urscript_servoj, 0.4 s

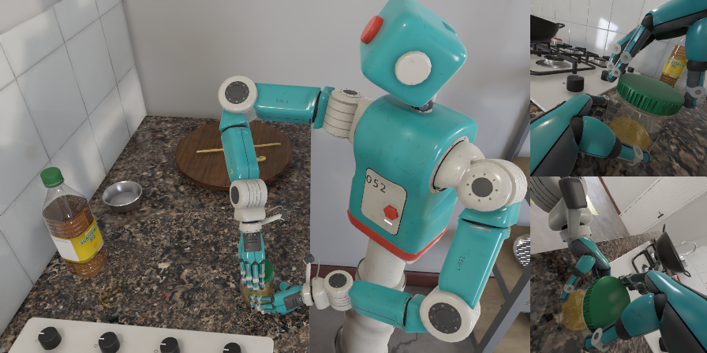R joints 102 57 -137 120 54 -18 26, 290 -119 85, 0 1 -100, 56 83 1, 63, tips 10 -11 80, 14 70 82, 2 73 82, -9 73 78, -18 72 65. L joints 27 18 -83 87 124 29 -12, 287 -107 34, 13 -92 -37, -99 -13 -3, 58, tips 10 4 82, 14 -64 83, 3 -63 83, -8 -61 81, -18 -59 72. Torso joints 500. Camera 610 297 748, -50 -61 -62, -77 64 -1
servoj([1.7886, 1.0015, -2.3985, 2.0930, 0.9505, -0.3072, 0.4589]) # right
rq_move(0) # right
set_thumb([0.010, -0.011, 0.080]) # right
set_index([0.014, 0.070, 0.082]) # right
set_middle([0.002, 0.073, 0.082]) # right
set_ring([-0.009, 0.073, 0.078]) # right
set_little([-0.018, 0.072, 0.065]) # right
servoj([0.4776, 0.3213, -1.4448, 1.5231, 2.1619, 0.5135, -0.2008]) # left
rq_move(22) # left
set_thumb([0.010, 0.004, 0.082]) # left
set_index([0.014, -0.064, 0.083]) # left
set_middle([0.003, -0.063, 0.083]) # left
set_ring([-0.008, -0.061, 0.081]) # left
set_little([-0.018, -0.059, 0.072]) # left
set_torso([0.500])

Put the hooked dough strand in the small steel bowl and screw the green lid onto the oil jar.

servoj([1.7881, 1.0014, -2.3979, 2.0933, 0.9502, -0.3085, 0.4596]) # right
rq_move(69) # right
set_thumb([0.010, -0.002, 0.081]) # right
set_index([0.014, 0.065, 0.083]) # right
set_middle([0.002, 0.063, 0.083]) # right
set_ring([-0.009, 0.062, 0.080]) # right
set_little([-0.018, 0.061, 0.071]) # right
servoj([0.4766, 0.3194, -1.4441, 1.5203, 2.1589, 0.5132, -0.1989]) # left
rq_move(81) # left
set_thumb([0.010, -0.036, 0.078]) # left
set_index([0.014, -0.038, 0.081]) # left
set_middle([0.004, -0.050, 0.082]) # left
set_ring([-0.008, -0.052, 0.081]) # left
